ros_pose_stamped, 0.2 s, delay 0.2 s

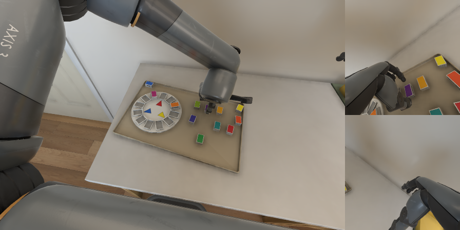R 518 -418 1025, 0 0 -100, 100 0 0, 96, tips 17 -13 122, 29 106 123, 6 107 125, -18 107 121. L 506 -66 825, 1 0 -100, -100 -6 -1, 27, tips 17 -17 124, 26 -76 125, 6 -44 74, -13 -40 66. Camera 121 12 1276, 57 10 -82, 17 -99 0
right_pose: {position: {x: 0.5183, y: -0.4184, z: 1.0254}, orientation: {x: -0.708, y: -0.707, z: 0.000, w: 0.000}}
right_gripper: {position: 0.0960}
right_thumb: {thumb_x: 0.0169, thumb_y: -0.0127, thumb_z: 0.1219}
right_index: {index_x: 0.0291, index_y: 0.1060, index_z: 0.1235}
right_middle: {middle_x: 0.0056, middle_y: 0.1070, middle_z: 0.1246}
right_ring: {ring_x: -0.0180, ring_y: 0.1068, ring_z: 0.1211}
left_pose: {position: {x: 0.5057, y: -0.0661, z: 0.8246}, orientation: {x: -0.727, y: 0.687, z: -0.004, w: 0.001}}
left_gripper: {position: 0.0267}
left_thumb: {thumb_x: 0.0166, thumb_y: -0.0167, thumb_z: 0.1239}
left_index: {index_x: 0.0262, index_y: -0.0759, index_z: 0.1250}
left_middle: {middle_x: 0.0056, middle_y: -0.0439, middle_z: 0.0745}
left_ring: {ring_x: -0.0131, ring_y: -0.0400, ring_z: 0.0663}

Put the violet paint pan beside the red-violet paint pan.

right_pose: {position: {x: 0.5184, y: -0.4183, z: 1.0254}, orientation: {x: -0.708, y: -0.706, z: 0.000, w: 0.000}}
left_pose: {position: {x: 0.5078, y: -0.0652, z: 0.8055}, orientation: {x: -0.727, y: 0.686, z: -0.001, w: -0.003}}
left_gripper: {position: 0.0270}
left_thumb: {thumb_x: 0.0169, thumb_y: -0.0161, thumb_z: 0.1239}
left_index: {index_x: 0.0256, index_y: -0.0760, index_z: 0.1250}
left_middle: {middle_x: 0.0056, middle_y: -0.0439, middle_z: 0.0746}
left_ring: {ring_x: -0.0132, ring_y: -0.0399, ring_z: 0.0663}
